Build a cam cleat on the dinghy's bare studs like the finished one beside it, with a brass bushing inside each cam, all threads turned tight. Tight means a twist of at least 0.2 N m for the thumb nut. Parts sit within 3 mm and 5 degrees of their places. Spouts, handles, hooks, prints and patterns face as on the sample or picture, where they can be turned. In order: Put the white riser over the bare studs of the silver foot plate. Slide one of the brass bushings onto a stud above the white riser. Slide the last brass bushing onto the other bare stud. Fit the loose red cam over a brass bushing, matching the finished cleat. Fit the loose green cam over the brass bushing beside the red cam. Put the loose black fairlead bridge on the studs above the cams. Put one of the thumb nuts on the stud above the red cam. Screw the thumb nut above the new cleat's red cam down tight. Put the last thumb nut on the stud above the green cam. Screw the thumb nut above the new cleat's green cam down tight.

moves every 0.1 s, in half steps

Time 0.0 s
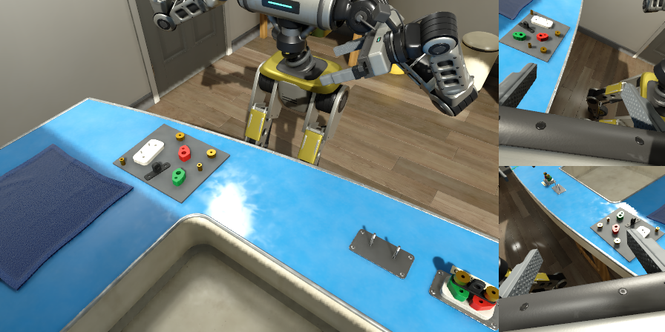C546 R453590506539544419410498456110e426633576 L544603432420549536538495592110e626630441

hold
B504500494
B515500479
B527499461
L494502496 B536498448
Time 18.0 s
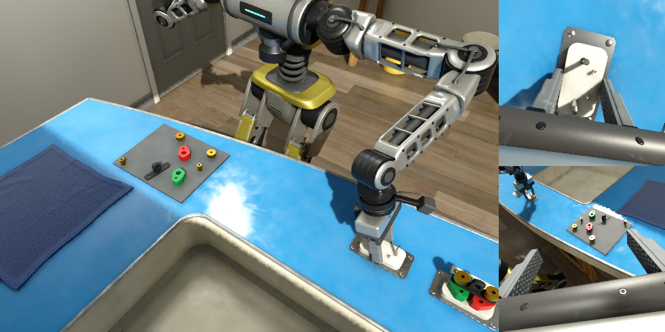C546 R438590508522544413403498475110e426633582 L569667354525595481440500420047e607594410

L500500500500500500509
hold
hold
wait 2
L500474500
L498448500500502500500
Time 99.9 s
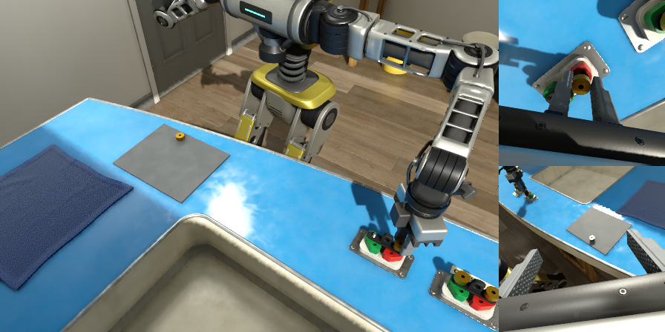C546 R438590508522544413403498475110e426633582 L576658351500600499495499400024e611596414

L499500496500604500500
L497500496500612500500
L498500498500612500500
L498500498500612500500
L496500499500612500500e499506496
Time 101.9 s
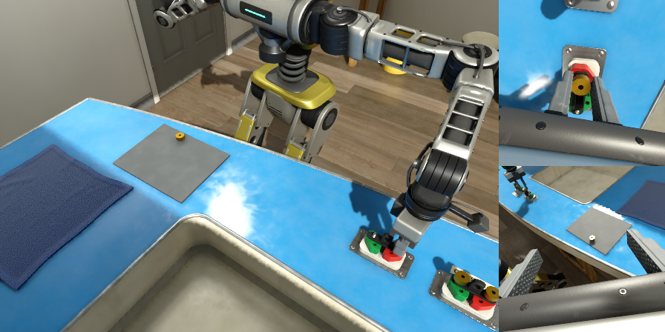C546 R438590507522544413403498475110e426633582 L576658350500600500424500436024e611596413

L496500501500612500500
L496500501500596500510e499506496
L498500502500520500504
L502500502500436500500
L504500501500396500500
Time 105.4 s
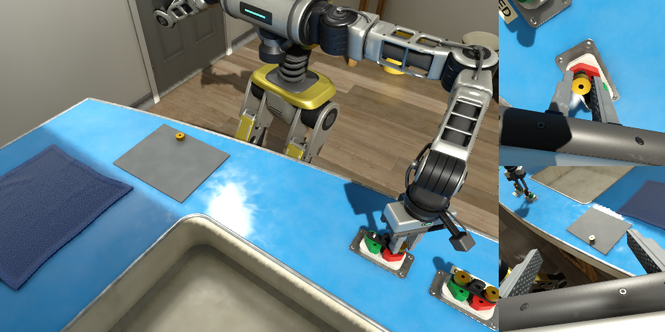C546 R438590508522544413403498475110e426633582 L575658350500600500401500486024e610596412

hold
hold
hold
hold
L502500502500454500510
L504500501500408500505
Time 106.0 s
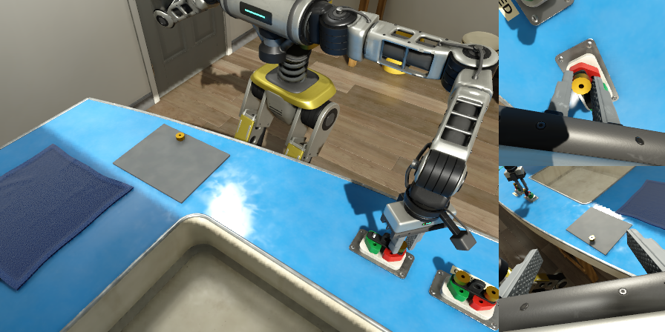C546 R438590508522544413403498475110e426633582 L575658350500600500405500468033e610596413

L504500501500390500500
L502500502500388500500
Re502500500 L502500502500388500500e503506504
L503500504500388500500
L501500504500388500500
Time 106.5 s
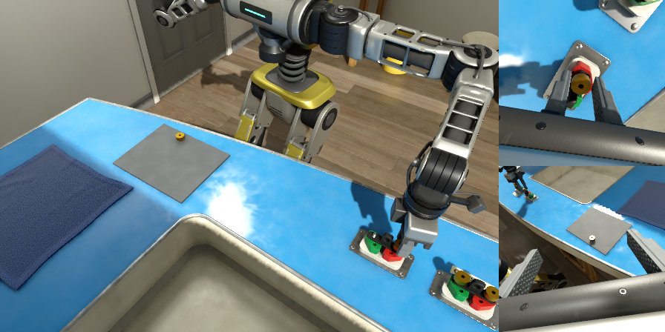C546 R438590508522544413403498475110e426633582 L576658351500600500480499402029e611596414

L501502504502404500489
L500500500500482500500
L500500498500564500500
L499500496500604500500
L497500496500612500500
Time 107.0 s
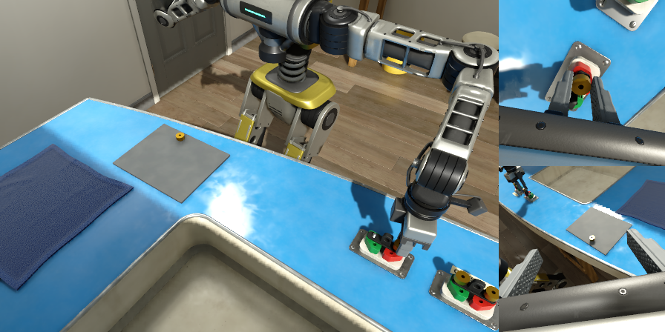C546 R438590508522544413403498475110e426633582 L576658350500600500456500410024e611596413

L498500498500612500500
L498500498500612500500
L496500499500612500500
L496500501500596500510e499506496
Re497502494 L500500500500518500504
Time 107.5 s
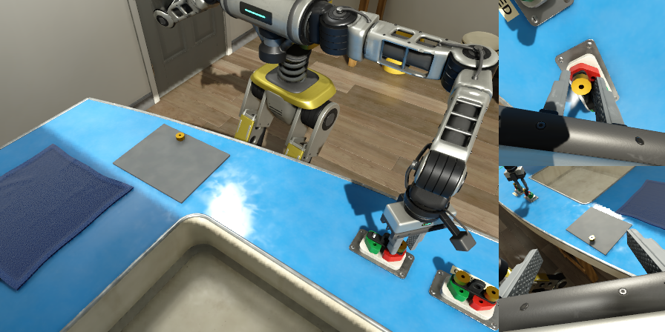C546 R438590508522544413403498475110e426633582 L575658350500600500402500480034e610596412

L502500502500436500500
L504500501500396500500
Re500498500 L502500502500390500500e503506504
L502498502500388500500
L503500504500388500500
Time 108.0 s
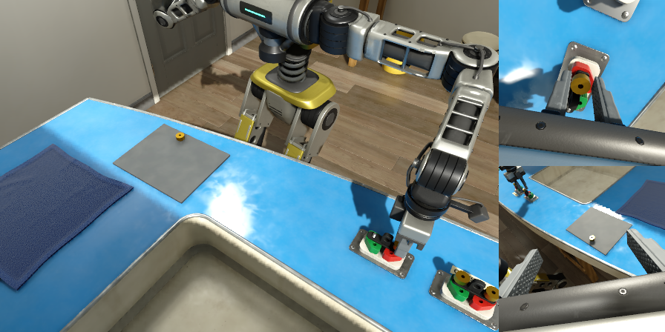C546 R438590508522544413403498475110e426634582 L576658350500600500460500408028e611596413

L503502506500388500500
L501500504500404500490
L500498500500482500500
L500500498500564500500
L497500496500604500500
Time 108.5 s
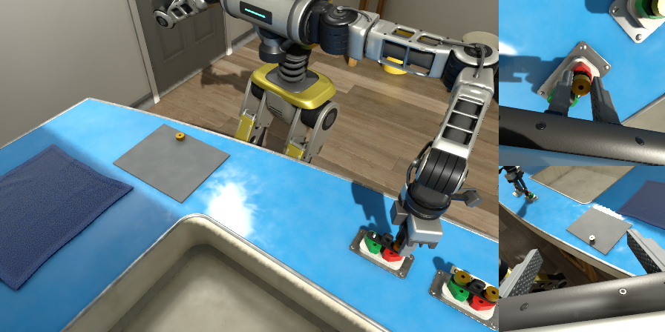C546 R438590508522544413403498475110e426634582 L576658350500600499476499403024e611596414

L497500496500612500500
L498500498500612500500
L496500499500612500500e499506496
L496500499500612500500
L496500501500596500510
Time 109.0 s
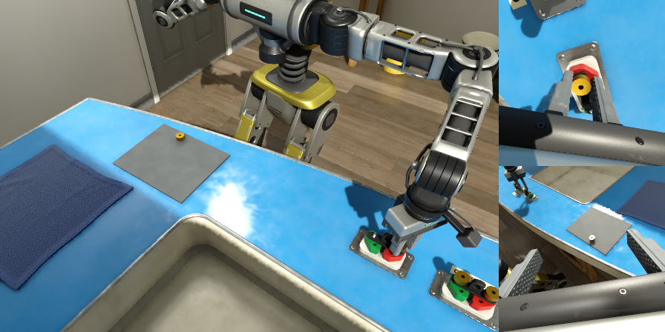C546 R438590508522544413403498475110e425634582 L575658350500600500404500471024e610596413

L500500502500518500504
L502500502500436500500
L504500501500396500500
L502500502500390500500
L503500504500388500500
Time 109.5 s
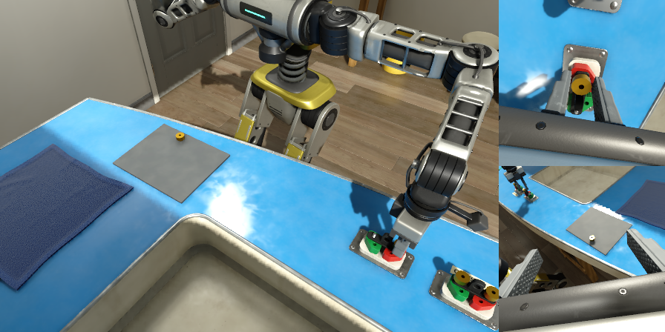C546 R438590508522544413403498475110e425633582 L576658350500600500433500425028e611596413

Re502500500 L503500504500388500500e504506503
L503498504500388500500
L500498502500404500489
L500502502502482500500
L500500498500564500500
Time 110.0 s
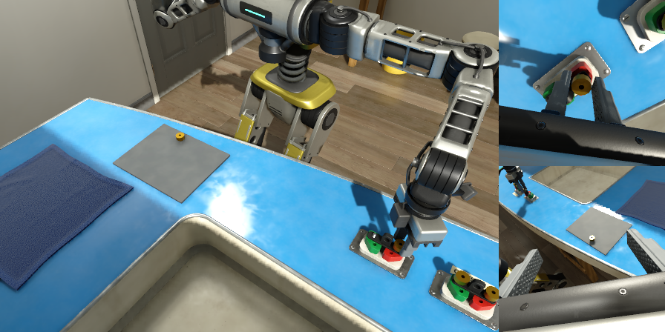C546 R438590508522544413403498475110e426634582 L576658351500600500503500400028e611596414

L499500496500604500500
L497500496500610500500
L498500498500610500500
L498500498500612500500
L496500499500612500500
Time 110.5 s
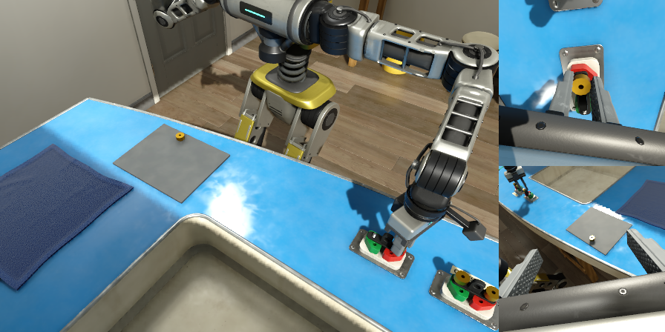C546 R438590508522544413403498475110e426634582 L575658350500600500412500453023e611596413

L498500500500596500510
L500500500500520500505
L502500502500436500500e502506502
L502500502500396500500
L502500502500390500500
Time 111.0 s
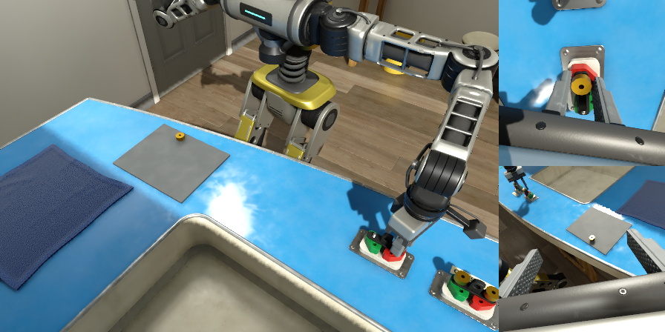C546 R438590508522544413403498475110e425633582 L576658350500600500426500433028e611596413

L503498504500388500500
L503500504500388500500
L503500504500388500500
L501500504500404500486
L500500500500482500500
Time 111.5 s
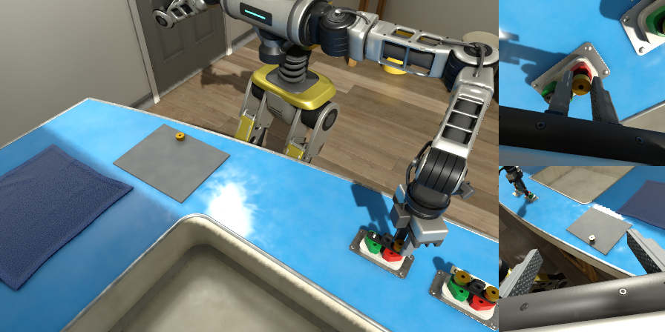C546 R438590508522544413403498475110e425633582 L576658351500600499507499400024e611595414

Re502500500 L500500498500564500500e500508498
L499500496500604500500
L497500496500604500500
L498500498500566500500
L500500500
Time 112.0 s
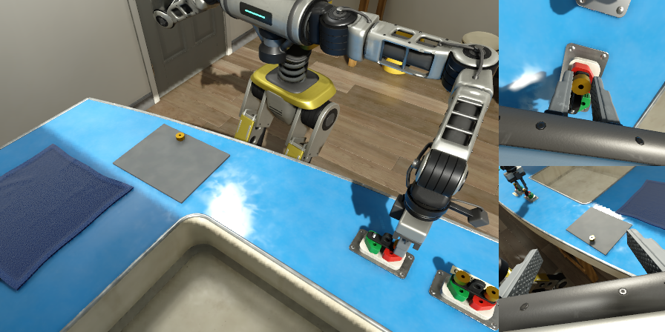C546 R438590508522544413403498475110e425633582 L576658350500600500441500419024e611596413

hold
L500500500500502500500
hold
L500500500500510500500
L500500500500548500500
L498500498500582500500
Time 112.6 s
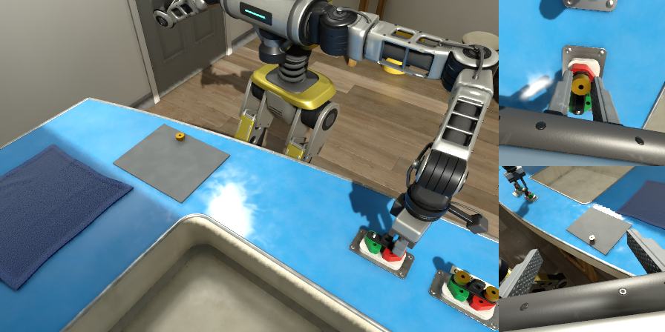C546 R438590508522544413403498475110e425633582 L576658350499600500424499435025e611596413

L498500500500562500500
L500500500500524500500
hold
hold
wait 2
L500500500500546500500
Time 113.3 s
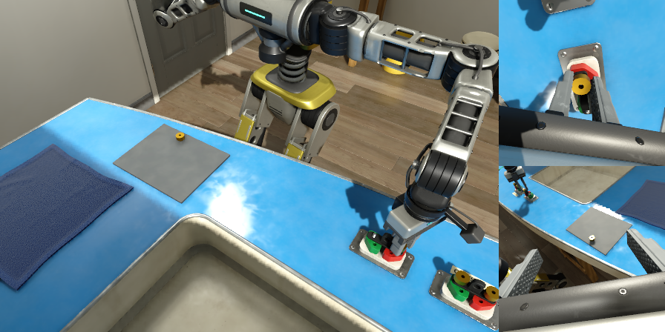C546 R438590508522544413403498475110e425633582 L575658350499600500413499451023e611596413

L498500500500584500500
L498500500500564500500
hold
hold
hold
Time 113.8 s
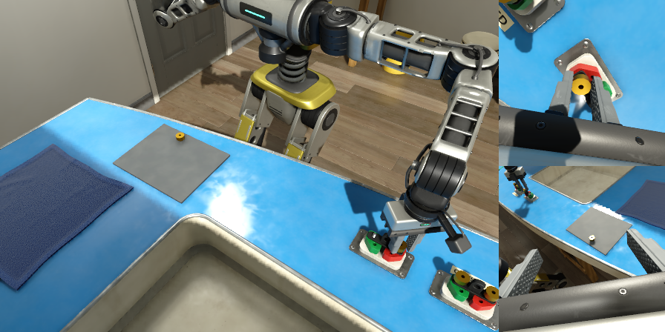C546 R438590508522544413403498475110e425633582 L575658350499600500401499489023e610596413

L500500502500502500510
L500500502500502500509
hold
hold
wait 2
L500478500
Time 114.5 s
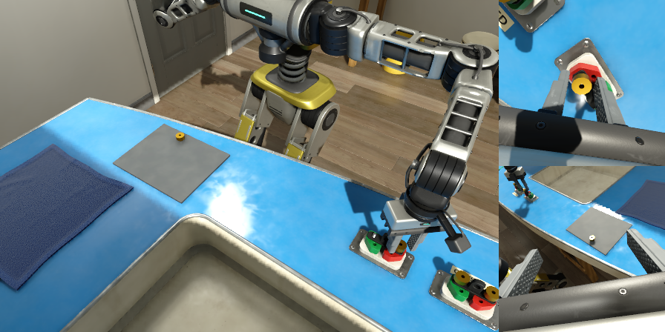C546 R438590508522544413403498475110e425633582 L575658350499600500400499490032e610596413

L498458500500500500503
L485452510498502500500
L467460523
L445470542494504503500
L424480554489504508500
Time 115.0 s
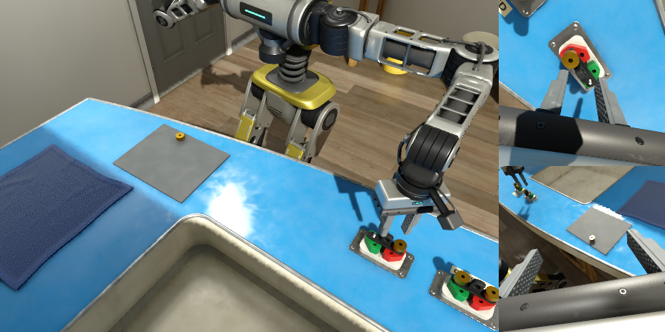C546 R438590508522544413403498475110e425633582 L568648355498600498400498492035e612595414

L413488560487504510500
L411494562487504510500
L411498562485506510500
L413498560483506510500
L413500560485506510500
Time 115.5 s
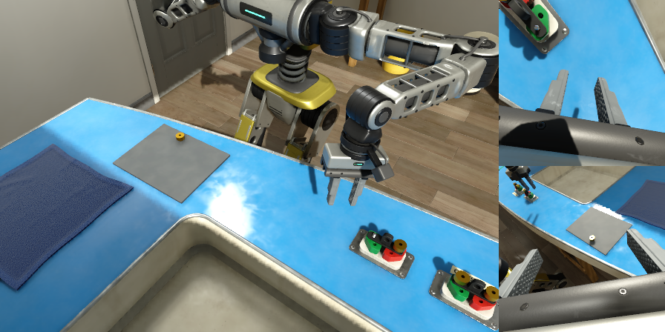C546 R438590508522544413403498475110e425633582 L547646370490598485401490497035e613594416

L411500562487504510500
L411500562487504508500
L413498562489504506500
L413500562493504505500
L413500562494506503500
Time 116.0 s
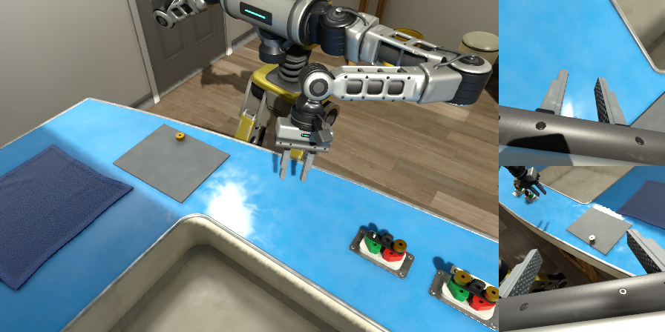C546 R438590508522544413403498475110e425633582 L523646387483595473401483503035e602598405

Re500498500 L414500564e407516438
L416500566500504500500e393512441
L416500566502504498500e380510447
L416502566505506495500
L416500566507506493500
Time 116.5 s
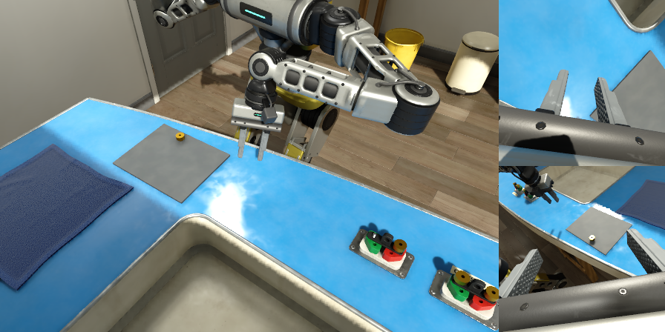C546 R438590508522544413403498475110e425633582 L497646406483595474402484508035e572602390

L416500568509504493500
L416502570511504492500
L416502570515506490500
L416502570515506490500
L416504570515506490500e389500529
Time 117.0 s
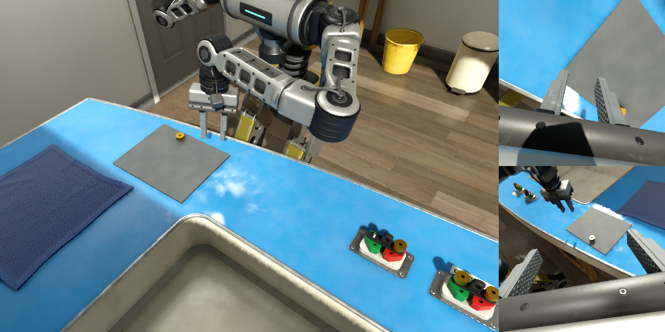C546 R438590508522544413403498475110e425633582 L475646425490598485401492511035e537604390

L418510569515506490500e398504536
L420516567515504492500e409506540
L424528565515504492500
L429536560511506494500
L447540543508504497500
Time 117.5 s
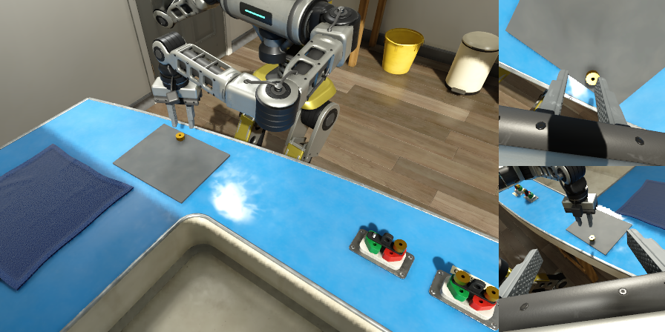C546 R438590508522544413403498475110e425633582 L453652443499600498401499515035e512606402

L467536525504502499500
L485520510502502500500
hold
hold
hold
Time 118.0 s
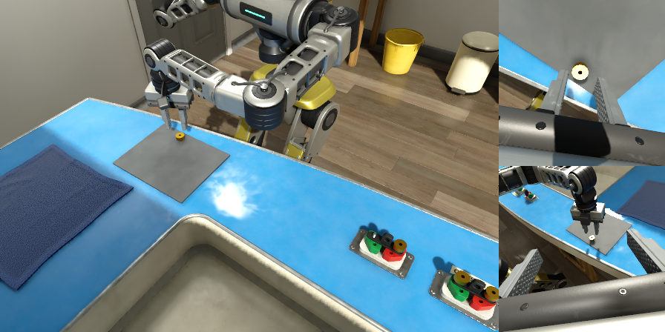C546 R438590508522544413403498475110e425633582 L449657446500600500401500517035e508609405

hold
hold
hold
L502502500
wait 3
L500512498
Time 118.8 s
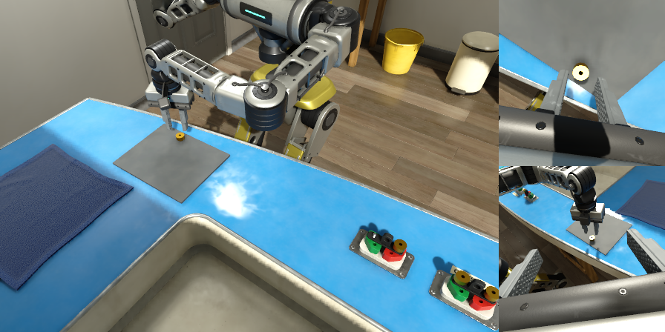C546 R438590508522544413403498475110e425633582 L449657446500600500401500517035e509609405

L502524498
L502534498
L502534500
L500530500
L500522500
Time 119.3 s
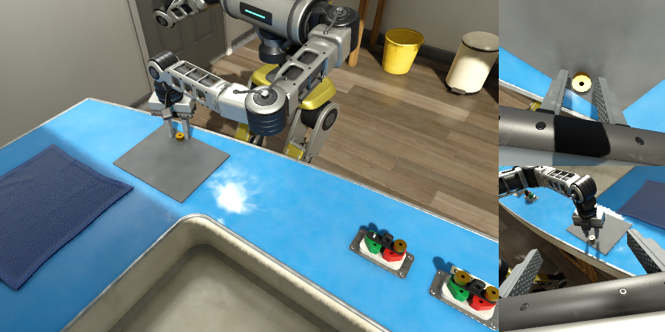C546 R438590508522544413403498475110e425633582 L450665446500600500401500517035e509613405

hold
hold
L500500500500502500465
hold
L500500500500500500500
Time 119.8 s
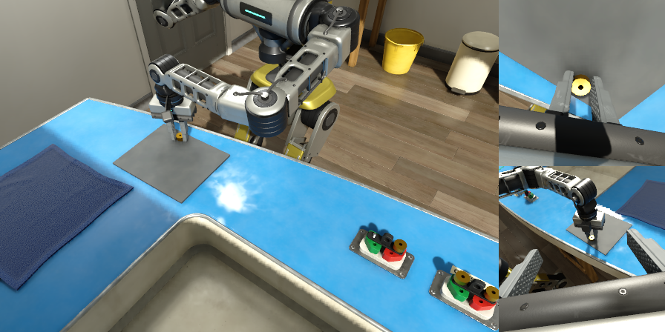C546 R438590508522544413403498475110e425633582 L450666446500600500402500517023e510613405

hold
hold
hold
L500476500
L504448497500502500500
L517428488500512500500
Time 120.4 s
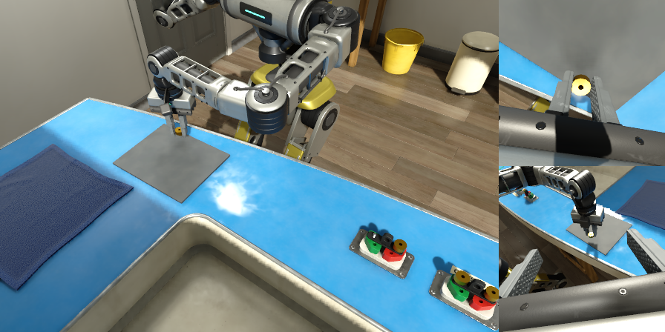C546 R438590508522544413403498475110e425633582 L450659445500600500402500519023e509611405

L535422473500520500500
L559434456500526500500
L577452441500526500500
L586472434500526498500
L590486432500526498500
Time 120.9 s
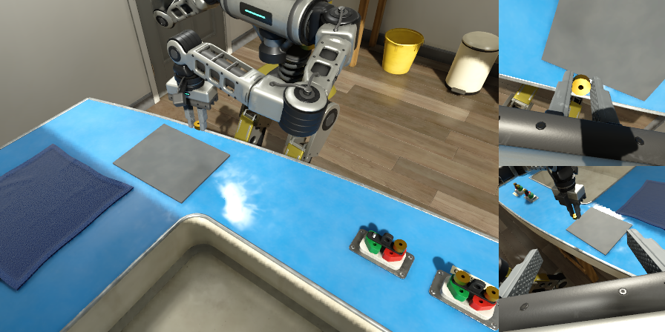C546 R438590508522544413403498475110e425633582 L469645431499600500409499542023e526604394

L590494432500528498500
L590498432502528498500
L590500432500526498500
L590502432500526500500
L590500432500526500500
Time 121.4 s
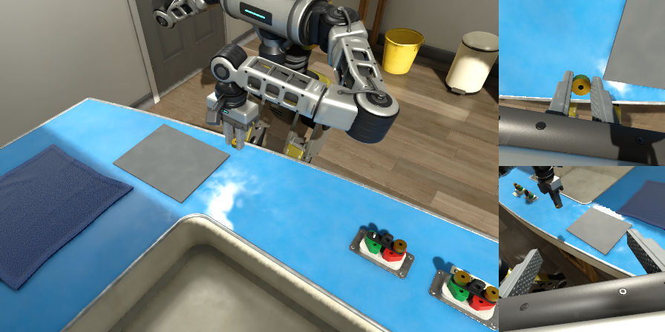C546 R438590508522544413403498475110e425633582 L493645412499600501422499563023e557604388

L590500432500526498500
L590500432500528498500
L590500432500528500500
L590500432500526500500
L590500432500526500500
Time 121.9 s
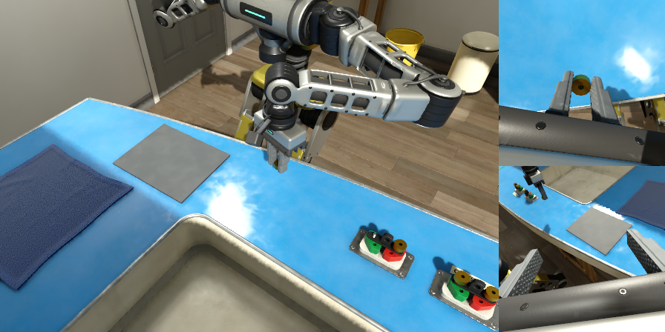C546 R438590508522544413403498475110e425633582 L518645394500600501440499580023e587601395

L590500432500528500500
L588500432498528500500
L588500430498528498500
L590502430500528498500
L590506432500528500500
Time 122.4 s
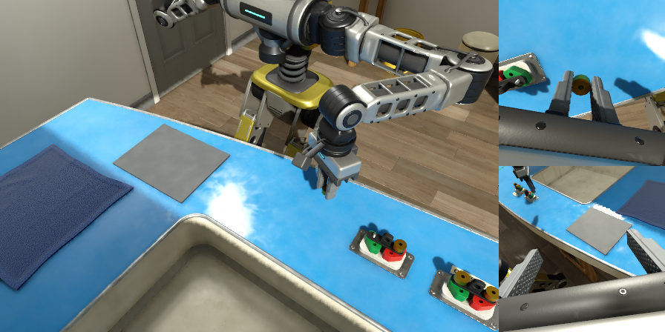C546 R438590508522544413403498475110e425633582 L540645377500600501460500592023e605597407

L590512434500526500500
L586522434498526500500
L578530437498526498500
L560534454500522498500
L538534471500516500500
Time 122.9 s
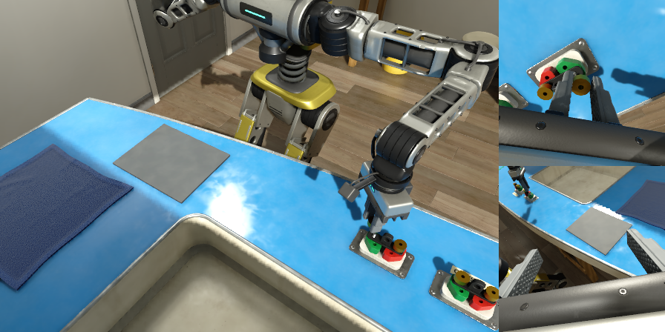C546 R438590508522544413403498475110e425633582 L562652360500600501482499598023e610594413

L518520485
hold
hold
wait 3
L498500500
L496500501
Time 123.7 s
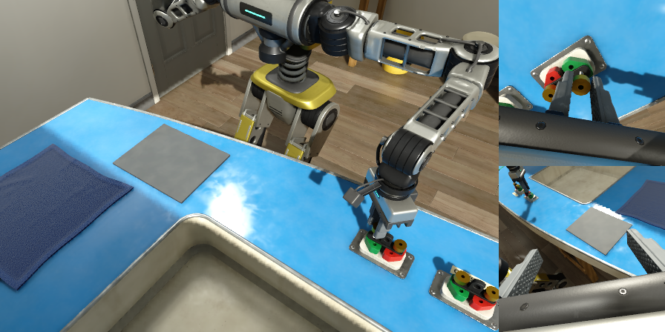C546 R438590508522544413403498475110e425633582 L564654358500600500485500599023e611594413

hold
hold
hold
L500502500
L500506500
L500510500
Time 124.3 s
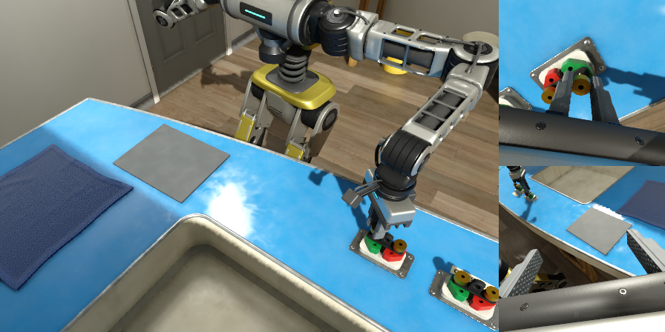C546 R438590508522544413403498475110e425633582 L563655359500600500485500599023e610594413

L500512500
L500512500
L500510500
L500508500
hold
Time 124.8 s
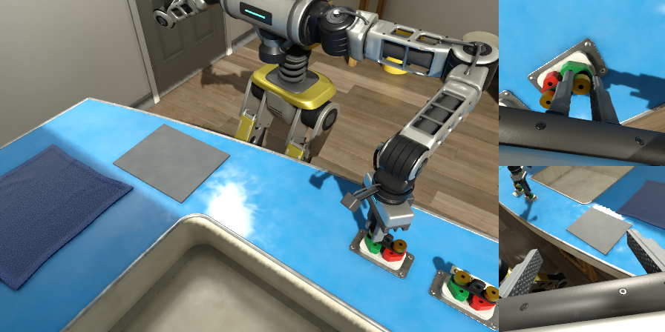C546 R438590508522544413403498475110e425633582 L563657358500600500485500599023e610594413

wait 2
L500502500
L500500500500506500505
L500500502500544500500e502506498
L501500504500586500500
L501500504500606500500
